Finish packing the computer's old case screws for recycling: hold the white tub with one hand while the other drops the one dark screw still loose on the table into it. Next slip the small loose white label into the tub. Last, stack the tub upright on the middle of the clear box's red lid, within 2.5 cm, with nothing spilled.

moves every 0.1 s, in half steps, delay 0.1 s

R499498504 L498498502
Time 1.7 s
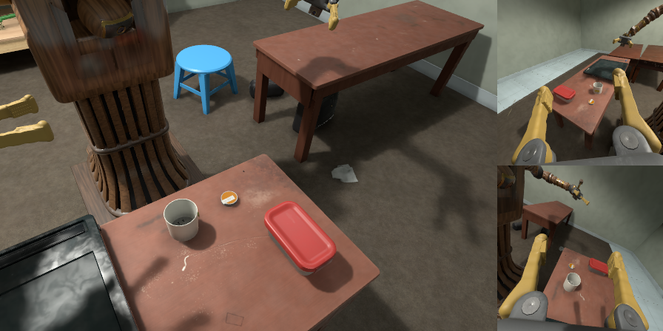C546 R421577347579507561561483423100e333523353 L536569439463508407409477535100e505566549

R498502502 L498502502
R498512502e523528490 L498512502e519504482
R498528502e523544490 L498528502e519520482
R496544503e523558490 L498544502e519534482
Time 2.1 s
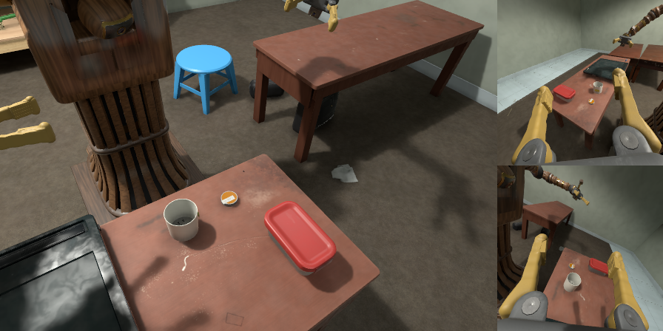C546 R421579347579507561561483423100e333523353 L536570439463508407409477535100e505567549

R496556503e524566488 L498556502e519538482
R496558503e526568487 L498556502e519540482
R498556502e524568488 L498554502e519540482
R498550502e523564490 L498548502e519540482
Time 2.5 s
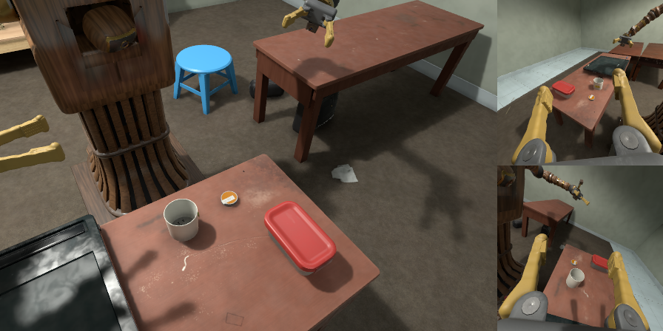C546 R421589347579507561561483423100e333532353 L536580439463508407409477535100e505575549

R498546502e521562490 L498546502e518540485
R498544502e521560490 L496544503e518538485
R498542502e521558490 L496544503e518536485
R498540502e521558490 L498542502e518534485
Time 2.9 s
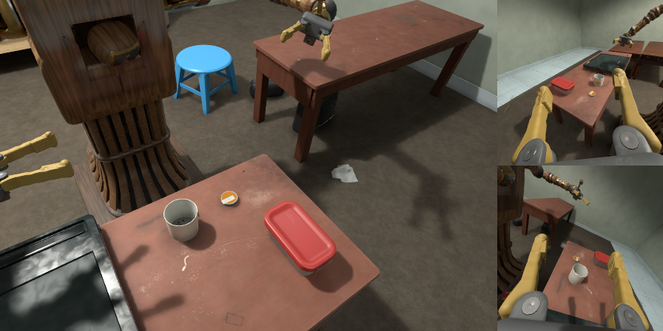C546 R421598347579507561561483423100e333542352 L536589439463508407409477535100e505584549

R498542500e521558490 L498544502e520536484
R498544500e521558492 L498542502e518536485
R498540502e519558493 L498540502e518538485
R498530502e517550495 L498528502e518534485
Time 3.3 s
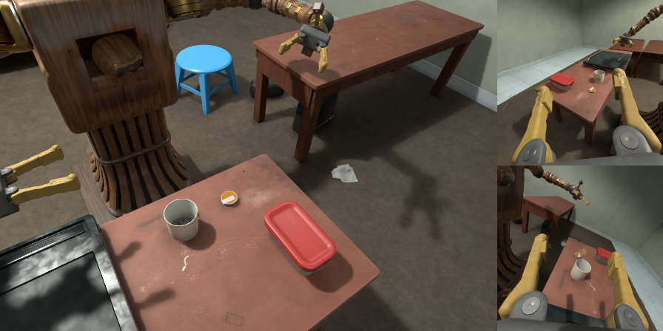C546 R421606347579507561561483423100e333550352 L536598439463508407409477535100e506593549

L498514502
R496504503
hold
hold
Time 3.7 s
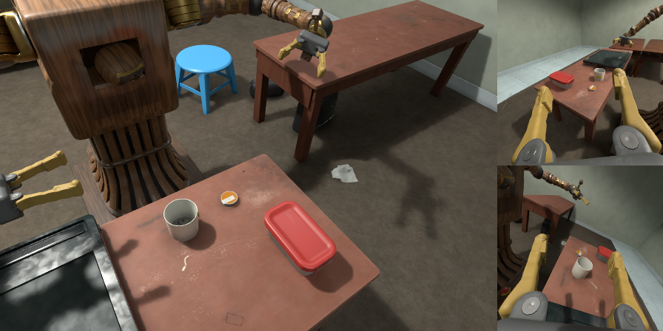C546 R421609347579507561561483423100e333555353 L536600439463508407409477535100e506598549

hold
hold
L493508497503502495500
L486516490508506490494
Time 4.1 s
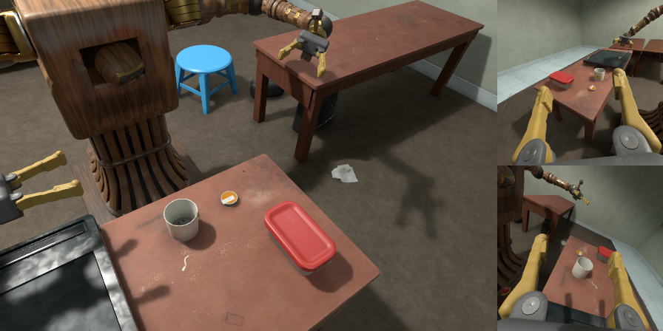C546 R421609347579507561561483423100e333555353 L536601439463508408409477535100e506598549

L479526483514510485500
L476532478519512480493
L471542473524514475500
L466548467528516473495
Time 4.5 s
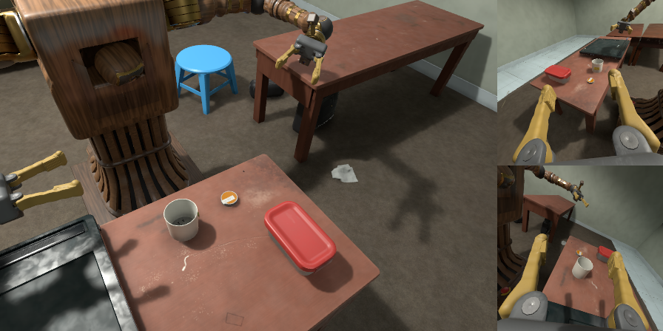C546 R421609347579507561561483423100e333555353 L533606435459520411409483538089e508596547

L463552466528516473500
L463552466529518470495
L464554468529518470500
L464552468529518470495
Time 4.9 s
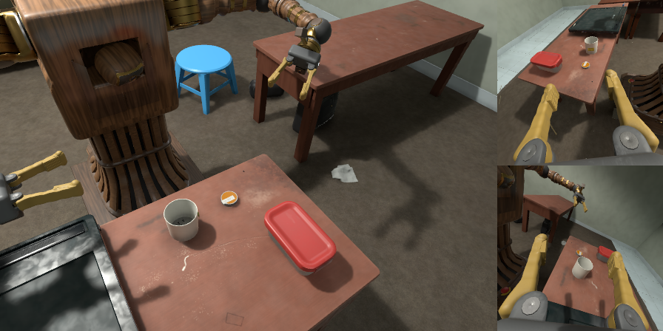C546 R421609347579507561561483423100e333555353 L526615429455543421412492546079e513592542

L464552468529518470500
L466552467529518470495
L465552465529518470500
L466552467529516470495
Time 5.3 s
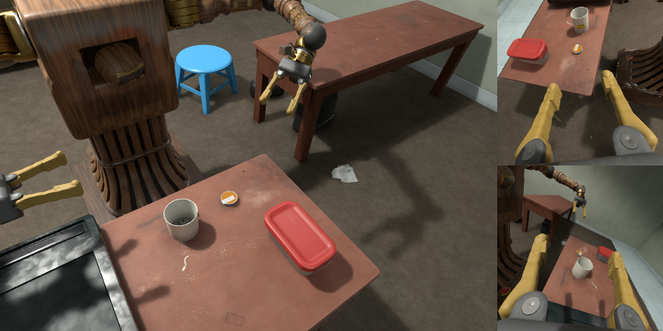C546 R421609347579507561561483423100e333555353 L520625423457564436416498555069e519588533

L466552467529516470500
L468550469529518470495
L468550467529518470500
L468550467527518469495
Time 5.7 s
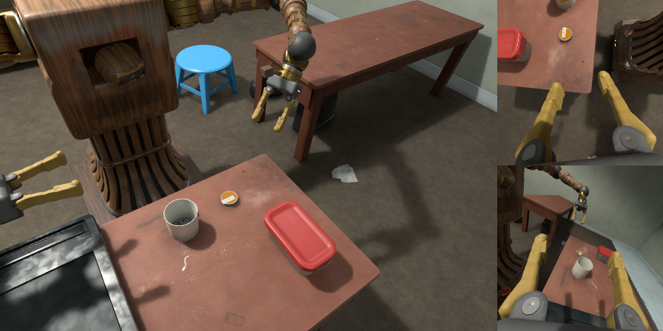C546 R421609347579507561561483423100e333555353 L514635416464582454423502564058e525582520

L466550469527518469500
R500498502 L466550469529518470495
R505504505500506502500 L468550469529516470500
R511510506501514504500 L468550467529516470494
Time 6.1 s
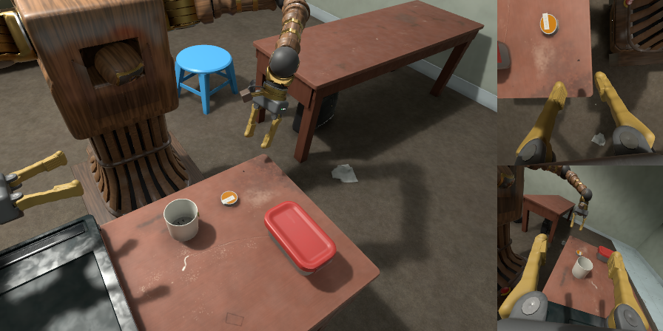C546 R421609347579507561561483423100e333555353 L509645410477594474432504573048e529576502

R520518511503522506500 L468548469527518471500e491486357
R526522512503528508500 L470544469525516471500e484496365
R520518511503522506500e484530493 L478530480519512480500e485500401
Re470550489 L488514492
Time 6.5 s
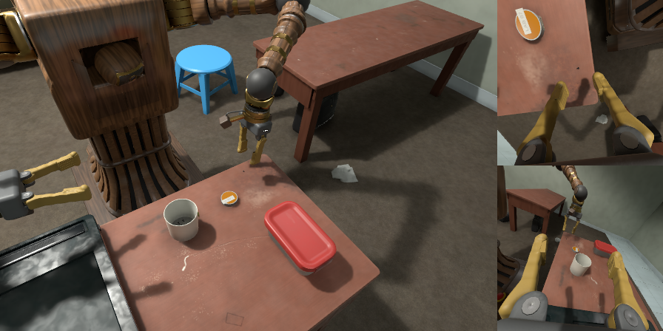C546 R425613349586509550551487415100e331555354 L503654404493599492440502580042e528571480

Re463564488
Re468566489
Re472562493
R496498503e479558494
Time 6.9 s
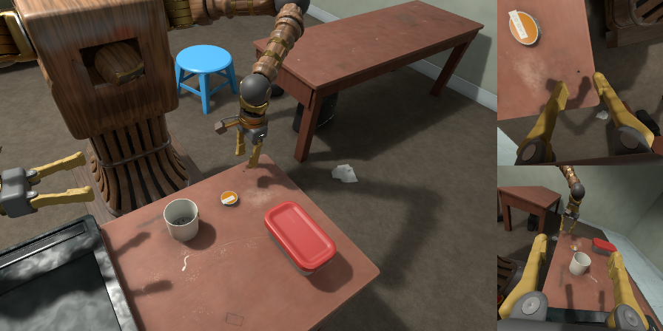C546 R426614349588509547548487413100e322564353 L502655403495600495441501581042e527571474

Re488558492
Re491556494
Re491556495
Re497556494
